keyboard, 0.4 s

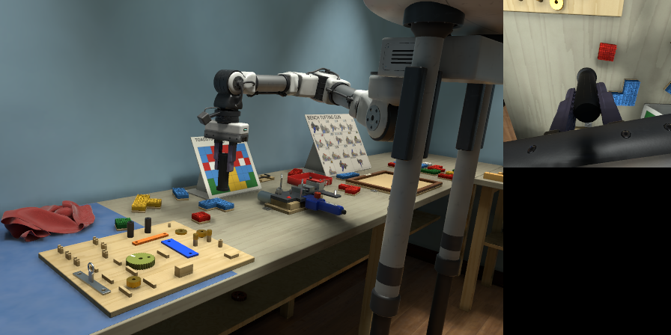R -58 231 1105, -1 100 0, -89 -1 46, 28. Base. Camera 397, 1 20 98, 100 -7 0

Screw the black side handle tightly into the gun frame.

> d79 r6 w52 q10 x28
